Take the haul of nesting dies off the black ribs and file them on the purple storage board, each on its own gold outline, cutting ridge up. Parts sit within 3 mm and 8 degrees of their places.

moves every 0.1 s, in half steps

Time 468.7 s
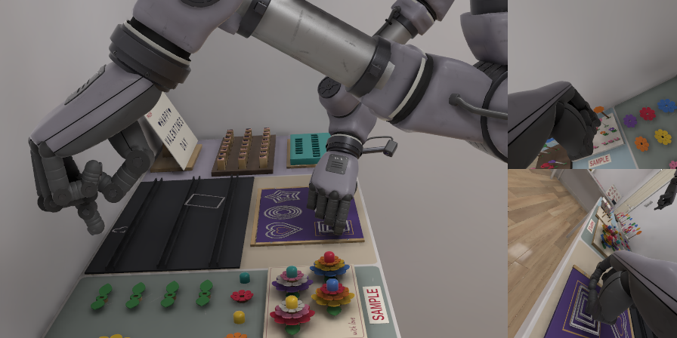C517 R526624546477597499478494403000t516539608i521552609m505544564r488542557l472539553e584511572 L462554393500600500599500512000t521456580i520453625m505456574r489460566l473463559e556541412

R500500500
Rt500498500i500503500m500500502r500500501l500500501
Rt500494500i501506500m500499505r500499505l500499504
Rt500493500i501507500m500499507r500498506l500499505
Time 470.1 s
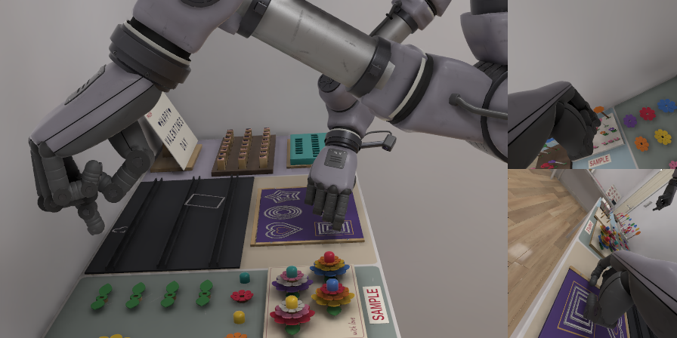C517 R525621547477597499478494403004t516533608i522560610m505544574r489540566l473537559e585509574 L462554393500600500599500512000t521456580i520453625m505456574r489460566l473463559e556541412

R460460529501504504500t500501500i500498500
R431464548500506506500i500499500
R412474561500508508500t501503499i500497499m500500498r500500498l500500499
R402484568501510509500t500502500i500498500m500500501r500500499l500500501
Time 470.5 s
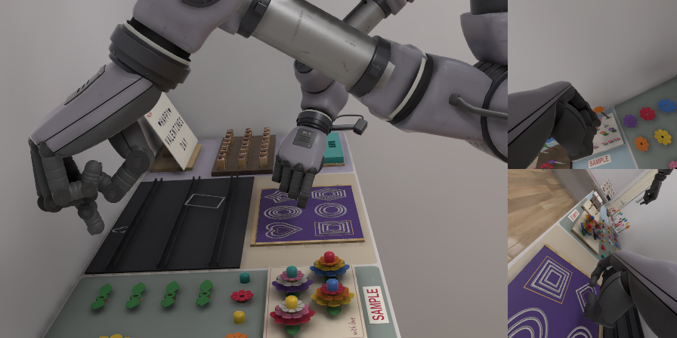C517 R509614558473596501473493404001t516535608i522558609m505544573r489540565l473537559e576504586 L462554393500600500599500512000t521456580i520453625m505456574r489460566l473463559e556541412

R397492571501508509500t500501500i500498500m500500501l500501500
R397500569501508509500t500503499i500497498m500500498r500500498l500501498
R394506572501508509500t500501500i500499500m500501500r500500501l500500501
R396510573502506507500t500501500i500499500m500500499r500500501l500499500
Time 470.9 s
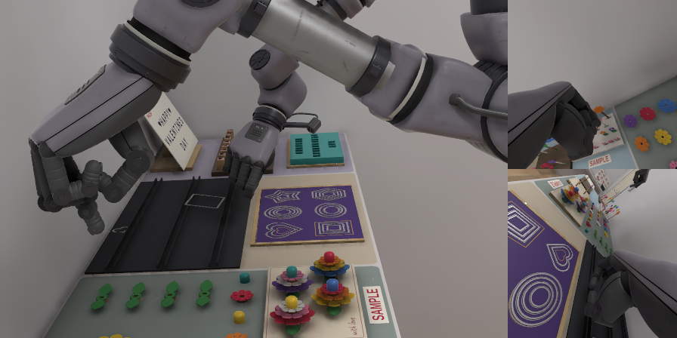C517 R486614575467594503468492406000t516537607i522556609m505544573r489540565l473538559e561506593 L462554393500600500599500512000t521456580i520453625m505456574r489460566l473463559e556541412

R399514569502506507500t499499501i500501501m500500502r500500502l500500501
R413518559501506504500
R428518549501504504500m500500501
R452514533
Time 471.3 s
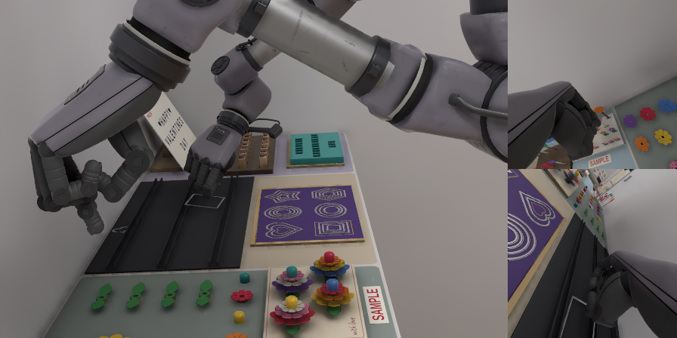C517 R468618587463593504465491407000t515536608i522556609m505544575r489540566l473538559e545515589 L462554393500600500599500512000t521456580i520453625m505456574r489460566l473463559e556541413

R470510522502502501500
R487506509
hold
hold
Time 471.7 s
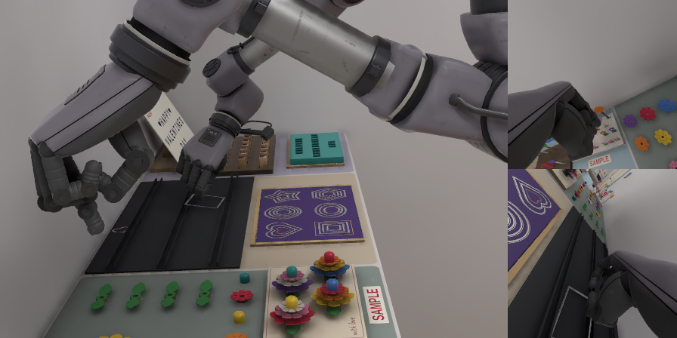C517 R465619589464593505465491407000t515536608i522556609m505544575r489540566l473538559e540517588 L462554393500600500599500512000t521456580i520453625m505456574r489460566l473463559e556541412

hold
hold
R499508502
R499516502
R498518499
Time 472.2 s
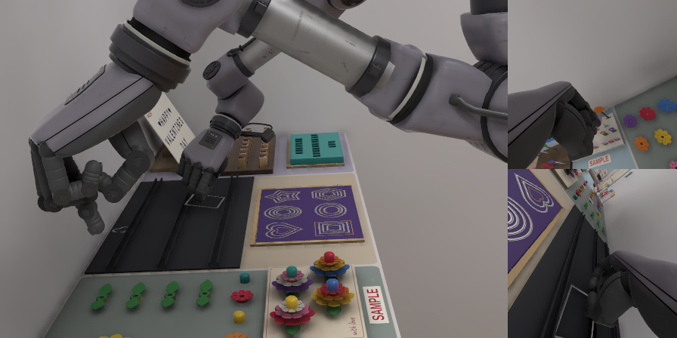C517 R465621589464593505465491407000t515536608i522556609m505544575r489540566l473538559e539519586 L462554393500600500599500512000t521456580i520453625m505456574r489460566l473463559e556541412

R500514500
R500512500
R498510499
R499508502502500501500
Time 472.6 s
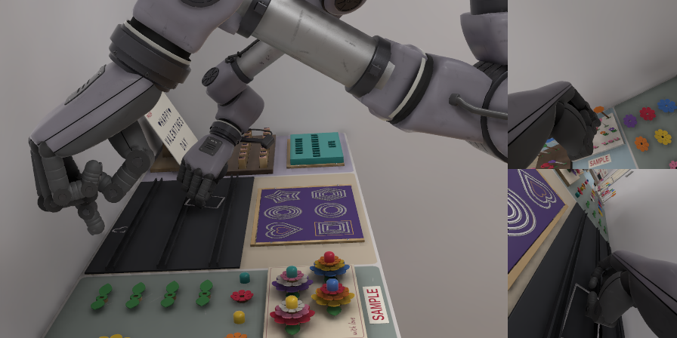C517 R465623589464593505465491407000t515536608i522556609m505544575r489540566l473538559e537520584 L462554393500600500599500512000t521456580i520453625m505456574r489460566l473463559e556541412

R499506502
hold
hold
Rt500502500i500499500
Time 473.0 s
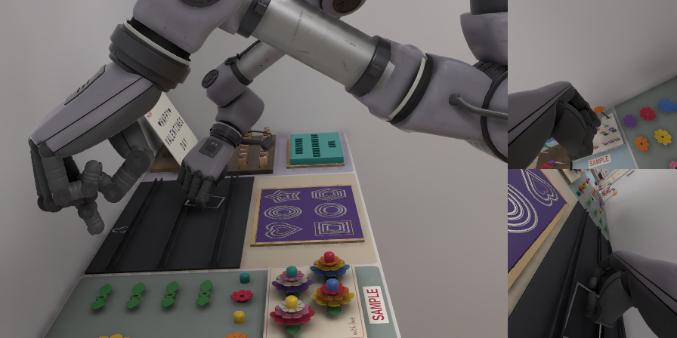C517 R465624589463593506465492407000t515536608i522556609m505544575r489540566l473538559e536521584 L462554393500600500599500512000t521456580i520453625m505456574r489460566l473463559e556541412

Rt500505500i499496500
hold
Rt500504500i499496500
Rt500499500i500500501
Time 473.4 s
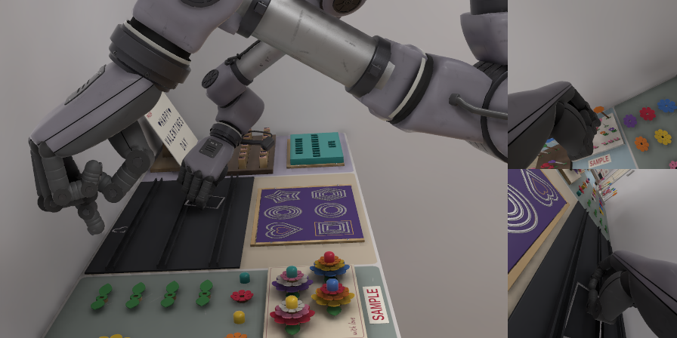C517 R465624589463593506465492407000t515540609i521553610m505544575r489540566l473538559e536521584 L462554393500600500599500512000t521456580i520453625m505456574r489460566l473463559e556541412

Rt501502499i500498499m500500499r500500499l500500499
Rt501504498i500496498m500500497r500500497l500500497
hold
Rm500500497r500500497l500500498
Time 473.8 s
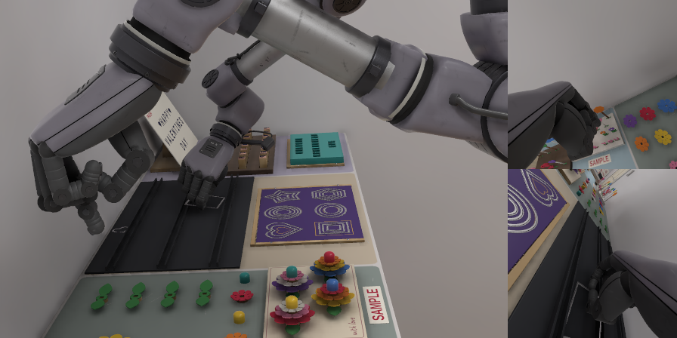C517 R465624589463593506465492407000t515540608i521552610m505544572r489540563l473538557e536521584 L462554393500600500599500512000t521456580i520453625m505456574r489460566l473463559e556541412

R500498500i500496497m500500497r500500497l500500498
R500492500m500500497r500500497l500500498
R500482500m500500497r500500497l500500498
R502466499
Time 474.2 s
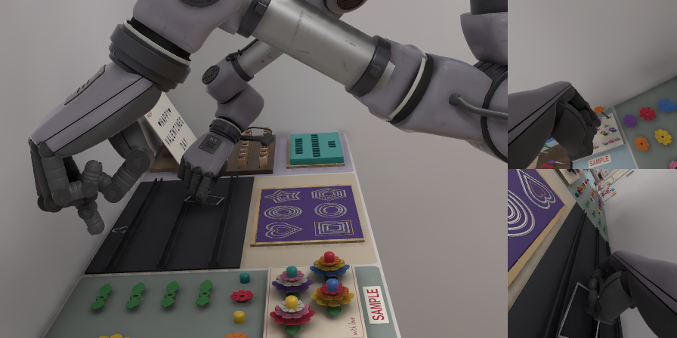C517 R465621589463593506465492407000t515540608i521552609m505544568r489540559l473538554e538520585 L462554393500600500599500512000t521456580i520453625m505456574r489460566l473463559e556541412

R511452493m500500497r500501498l500501498
R535448475499496498500
R562450456499492496500
R583460442500492494500t501505497i500497499m500501499r500501499l500501499
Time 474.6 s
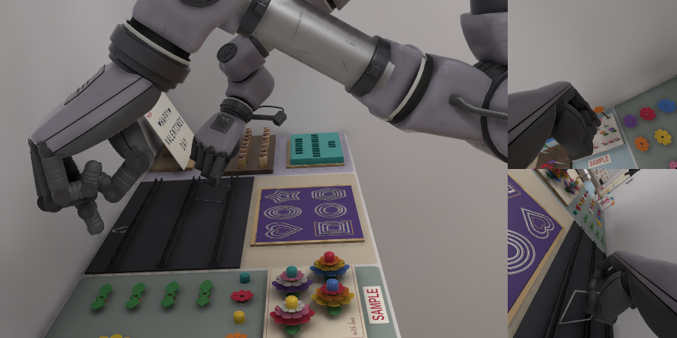C517 R475610582466594505468493406000t515540609i521551608m505544565r488541558l473539552e549509594 L462554393500600500599500512000t521456580i520453625m505456574r489460566l473463559e556541412

R592472432500492494500
R596486427497492495500
R598496427497492495500
R600504428499492496500i500497499
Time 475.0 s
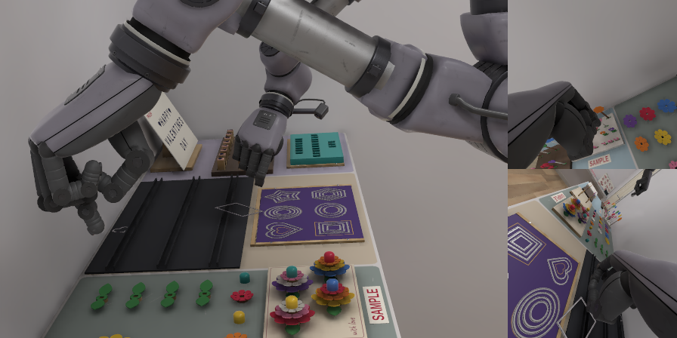C517 R496607566469595503473494404000t515541608i521551608m505545565r488542557l472540552e563499597 L462554393500600500599500512000t521456580i520453625m505456574r489460566l473463559e556541412

R595510429499492496500
R598518427500494494500
R591524434500494494500
R581528441
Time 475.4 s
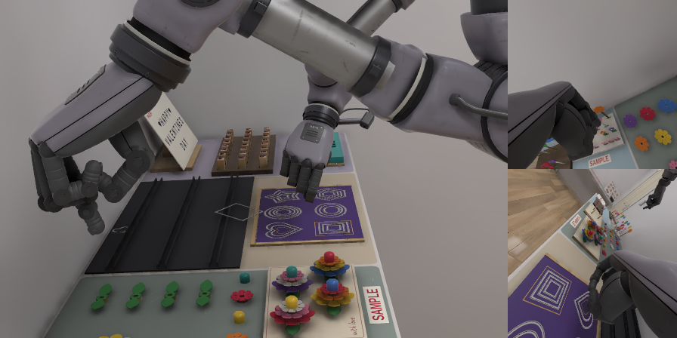C517 R517612551473596501477495403000t515541608i521550609m505545565r488542557l472540552e581501585 L462554393500600500599500512000t521456580i520453625m505456574r489460566l473463559e556541412

R562528454501496498500t501502499i500499499
R544524467m500499501r500500501l500500501
R527516481t501501499m500499502r500500502l500499502
R512508493i500499500l500499502
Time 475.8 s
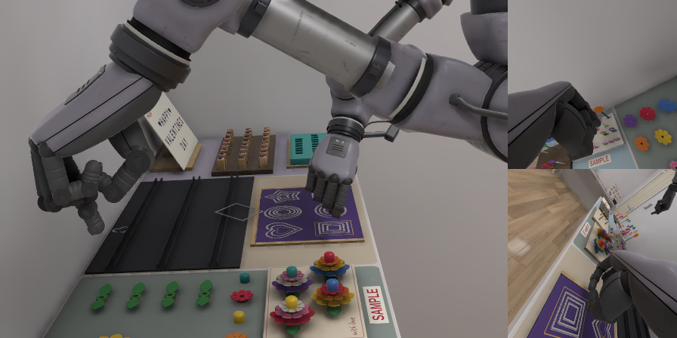C517 R526616545473596502479496402000t515541608i521551608m505544566r488542559l473539553e589505574 L462554393500600500599500512000t521456580i520453625m505456574r489460566l473463559e556541412

Rm500500502r500499502
R500500500l500500501
hold
R498498501
R488496507499500498500
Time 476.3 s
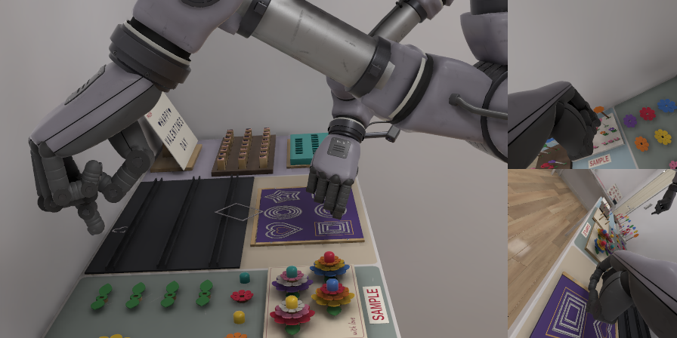C517 R526616545473596501479496402000t515541608i521551609m505544568r488541560l473539554e589505574 L462554393500600500599500512000t521456580i520453625m505456574r489460566l473463559e556541412

R472492516500500494500
R447484530500500492500
R427476540499500489500
R406470553498500485500
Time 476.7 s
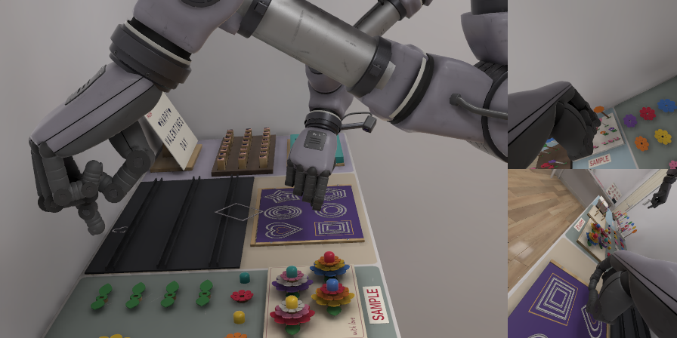C517 R516613551480598501479496402000t515541608i521551609m505544568r488541560l473539554e581505582 L462554393500600500599500512000t521456580i520453625m505456574r489460566l473463559e556541412

R394466559499502483500
R391466561500502485500
R391466563500500485500
R393466561500500487500t501502499
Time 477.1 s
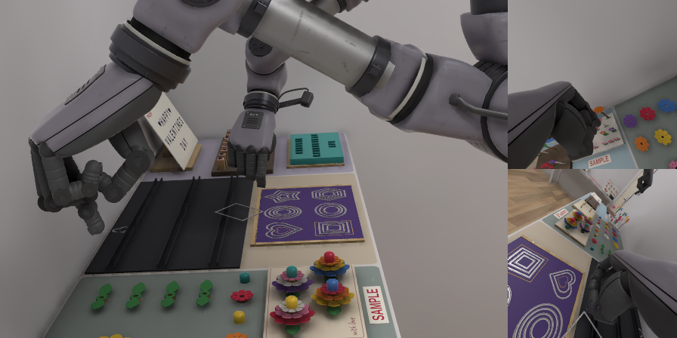C517 R492606565492600500478499403000t515541608i521551609m505544568r488541560l473539554e559505594 L462554393500600500599500512000t521456580i520453625m505456574r489460566l473463559e556541412

R396464560499502489500
R406468553499502491500
R421474545500500494500
R444480531501500496500
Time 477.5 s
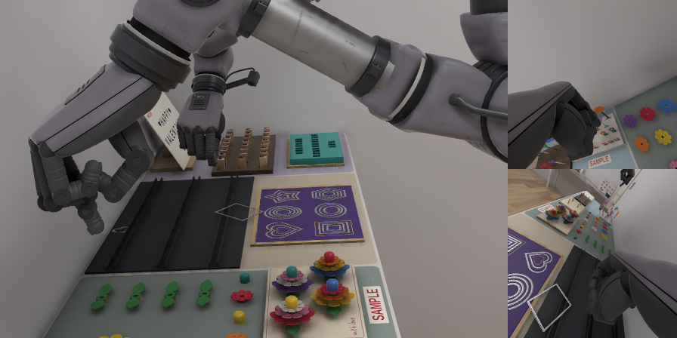C517 R472598576499600499477499403000t515541608i521551609m505544568r488541560l473539554e543507597 L462554393500600500599500512000t521456580i520453625m505456574r489460566l473463559e556541412

R469488520501500498500
R486496510
hold
R501500498
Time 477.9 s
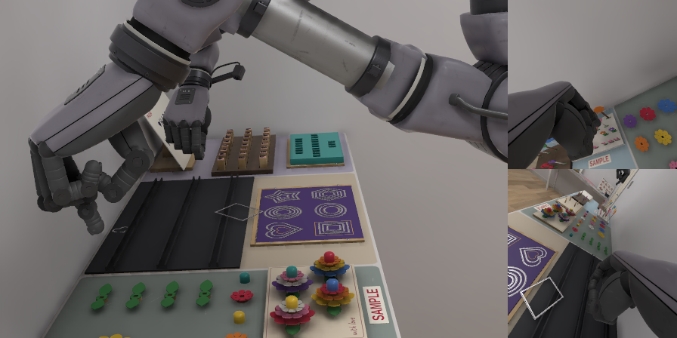C517 R467597579500600500477500403000t515541608i521551609m505544568r488541560l473539554e539508596 L462554393500600500599500512000t521456580i520453625m505456574r489460566l473463559e556541412

hold
hold
R508508502501508504500t501501500i500500499m500500502r500500502l500499501
R517518505501516511500t500498500i500503500m500500505r500499504l500499503
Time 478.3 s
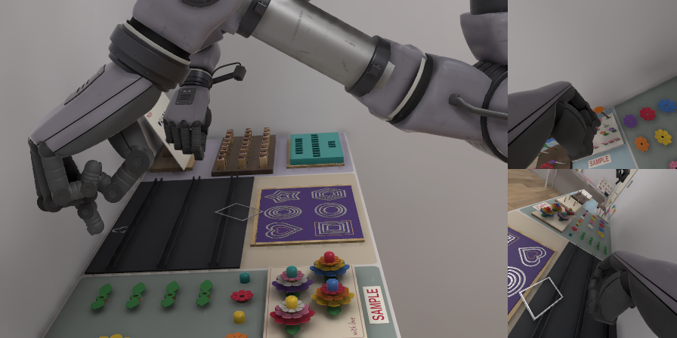C517 R468597579498600500474500403000t515541608i521551609m505544568r489541561l473539555e540507597 L462554393500600500599500512000t521456580i520453625m505456574r489460566l473463559e556541412

R531530507499528516500t500496500i500505501m500500506r500499505l500499504
R543542509501542525500i500505501l500500504
R565562514505554533500m500500502r500500502l500500502
R581578516507560538500
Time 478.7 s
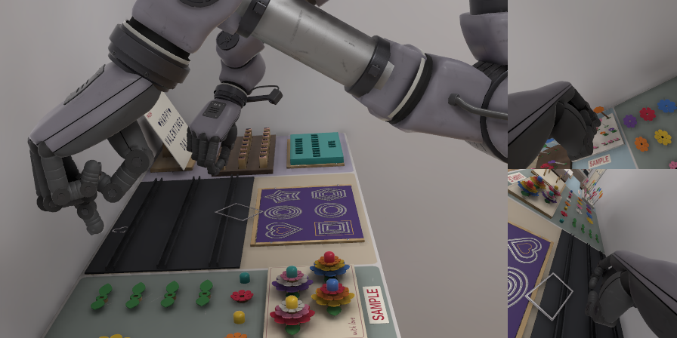C517 R477607582481598504448494415000t515537608i522557609m505544574r489540566l473538559e553503598 L462554393500600500599500512000t521456580i520453625m505456574r489460566l473463559e556541412

R569568513508546528500
R546548512508528515500
R524528510504514507500
R513516504503508503500
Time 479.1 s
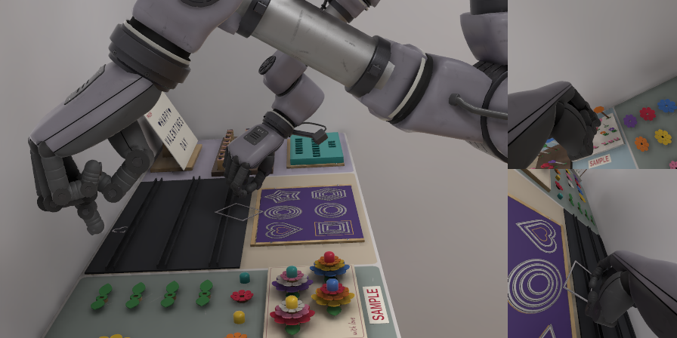C517 R488618585470594515429488430000t515537608i522557610m505544574r489540566l473538559e561506592 L462554393500600500599500512000t521456580i520453625m505456574r489460566l473463559e556541412

R504508499
hold
hold
hold
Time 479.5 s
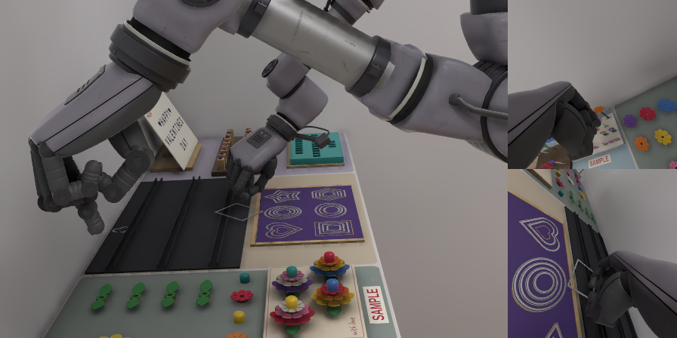C517 R488619585469594517428489431000t515537608i522557610m505544574r489540566l473538559e562507591 L462554393500600500599500512000t521456580i520453625m505456574r489460566l473463559e556541412

R502506501
R502514501
R500516500
R500516500498500499500
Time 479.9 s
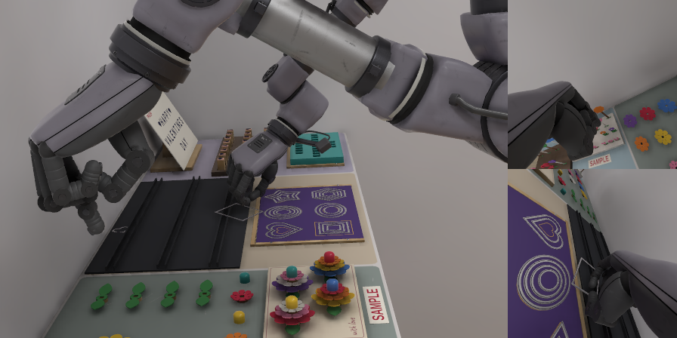C517 R488622585469594516428489431000t515537608i522557610m505544574r489540566l473538559e561509590 L462554393500600500599500512000t521456580i520453625m505456574r489460566l473463559e556541412

R498512499
R500510500
R500508500
R500506500
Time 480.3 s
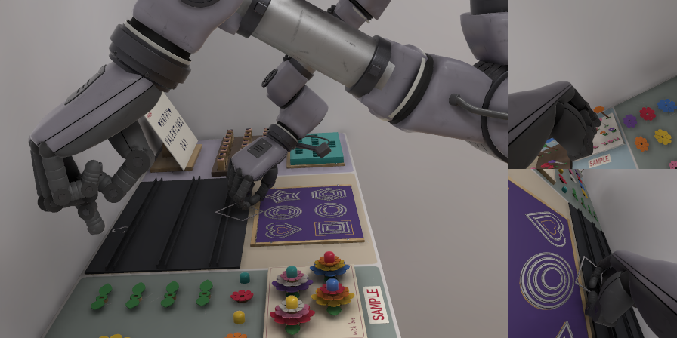C517 R488624585470594516428488431000t515537608i522557610m505544574r489540566l473538559e560512588 L462554393500600500599500512000t521456580i520453625m505456574r489460566l473463559e556541412

hold
hold
Rt501502500i500498500
Rt500505500i499495500
hold
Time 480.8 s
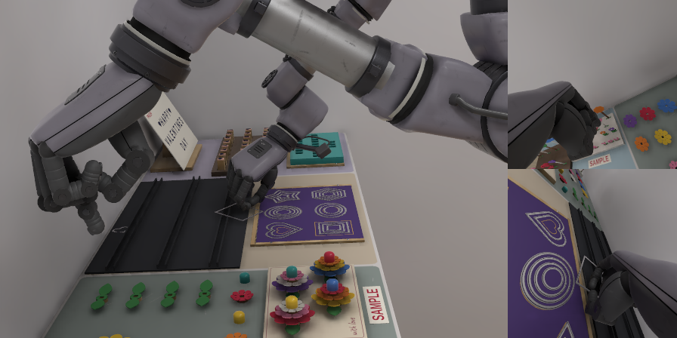C517 R488624585470594516428488431000t515540608i521554610m505544574r489540566l473538559e560512588 L462554393500600500599500512000t521456580i520453625m505456574r489460566l473463559e556541412

Rt500504501i500495500
Rt501500500i500499499
Rt501502498i500497497m500500498r500500498l500500499
Rt501503497i500496497m500500497r500500497l500500497
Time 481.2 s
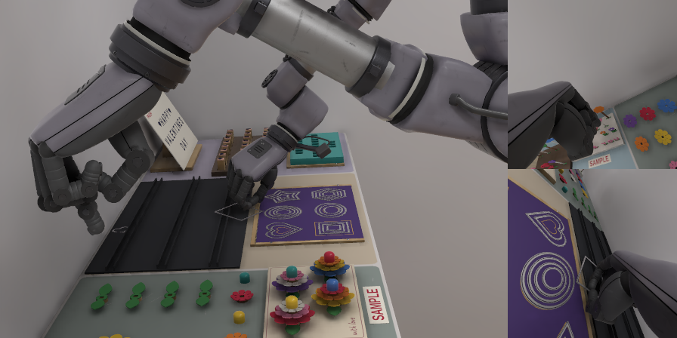C517 R488624585470594516428488431000t515540608i521552609m505544573r489540565l473538559e560512588 L462554393500600500599500512000t521456580i520453625m505456574r489460566l473463559e556541412

Rt501504498m500500497r500500497
Rm500500497r500500497l500500498
Rm500500497r500500497l500500498
R499492502m500500497r500500497l500500498
